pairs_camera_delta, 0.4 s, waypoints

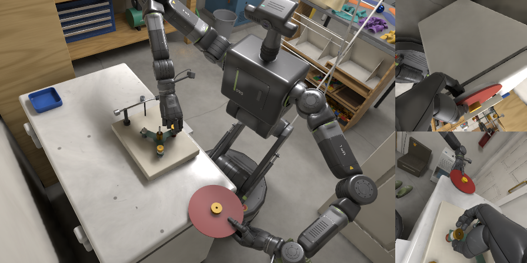R -90 -20 1081, -11 65 75, 36 73 -58, 27, tips 15 26 125, 24 68 126, 6 68 125, -10 40 66, -22 40 59. L 108 306 946, -72 -68 16, 29 -50 -82, 10, tips 15 -35 124, 23 -60 125, 6 -60 125, -10 -43 56, -22 -41 51. Base. Camera 1756, 10 -65 -75

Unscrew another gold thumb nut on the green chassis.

R: position x=+0 y=+0 z=+0 rotation rx=+2.8 ry=-16.3 rz=-18.8 grip=-23 thumb thumb_x=+0 thumb_y=+4 thumb_z=+0 index index_x=+0 index_y=-9 index_z=-1 middle middle_x=+0 middle_y=-6 middle_z=+0 ring ring_x=+0 ring_y=+0 ring_z=+0 little little_x=+0 little_y=+0 little_z=-1 | L: position x=+0 y=-1 z=-1 rotation rx=+0.3 ry=-0.3 rz=+0.4 grip=-10 thumb thumb_x=+7 thumb_y=-45 thumb_z=-28 index index_x=-5 index_y=+30 index_z=-17 middle middle_x=-1 middle_y=+25 middle_z=-15 ring ring_x=+0 ring_y=+0 ring_z=+0 little little_x=+1 little_y=+1 little_z=+1 | base forward=+0 left=+0 turn_left=+0.0
